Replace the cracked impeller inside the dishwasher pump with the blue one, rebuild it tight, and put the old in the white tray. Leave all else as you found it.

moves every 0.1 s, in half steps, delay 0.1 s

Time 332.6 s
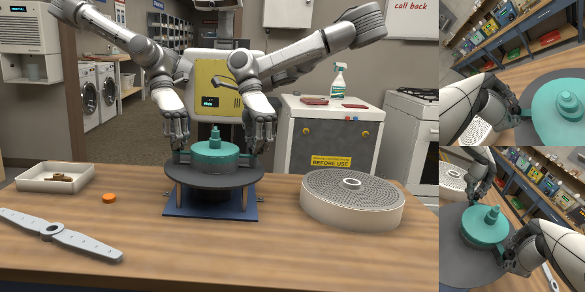C518 R473567460500600500539500408019t516532634i526568635m506567635r489544569e391479514 L525567456500600500462500593020t515469634i526433635m507433635r489457571e600488489

R503498504500600500500t501514496i499492498r500500497 L501500503500598500500t502484496i499507498m500508497r500500497
R504498502499612502500t501516495i498491497m500491496r500500497e607468450 L503498504499612502500t502483495i499508498r500500497e601528553
R504498502501614503500t501518495i498490497m499489496r500500497 L504498502501616503500t502481494i498509497m499509496r500500497
R503498504501616503500t501520494r500500497 L504500502501616503500t502479493i498510497m499510496r500500497
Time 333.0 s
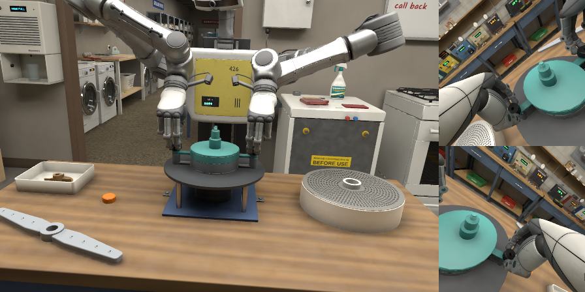C518 R473567460501600501466501406018t516532634i525567635m507566635r489544566e409472505 L525567457501600500535499594018t516468634i526433635m507433635r489457567e619492499

R503498504501612503500t501520494r500501497e604504455 L501500503501612503500t502480494r500500497e540486542
R501498503501596503500t501520494m500490496r500501497 L502498501501596503500t502480494r500499497
R501498503501580503500t501520494r500501497 L502498501501580503500t502480494i498512496r500499497e486456511
R501500503501574503500t501519494r500501498 L501498498499572502500t501481494m500511496r500499497e483482494
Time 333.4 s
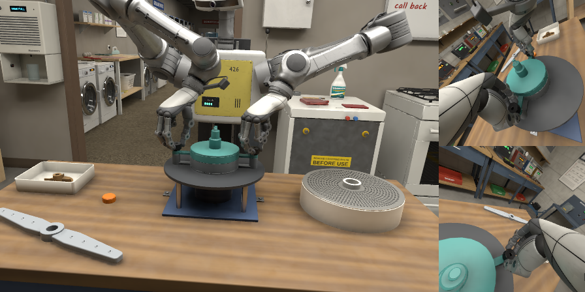C518 R473567460500600500414500450018t516532634i526567635m506566635r489545562e425473498 L525567457501600500587499549018t516467634i526433636m506433635r489456563e623487505

R501500503502576501500t501520494 L499500497500574500500t501481494r500499498e494534475
R502498501500580500500t501520494r500501499 L500500500502578501500t501481494e500582460
R502500501500584500500t501519494 L500498500502586501500t501480494r499498499
R502500501500596500500t501519494 L500498500502598501500t501480494
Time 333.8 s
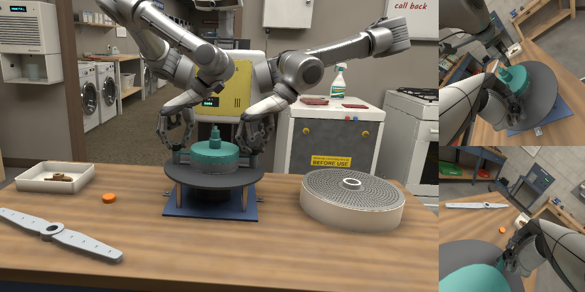C518 R473567460500600500400500504018t516533634i526567635m506566636r489546560e432478494 L526567456500600499600500496018t516467634i526433636m507433635r489454561e622497499

R501498503501606498500t501519494 L499498502503608499500t501481494
R500498500501612498500t501519494e498542481 L499498502503614499500t501481494e422552431
R500498500501614498500t500519494 L499498502503616499500t501481494
R499498502501614498500t500519494 L499498502503616499500t501481494e400528440
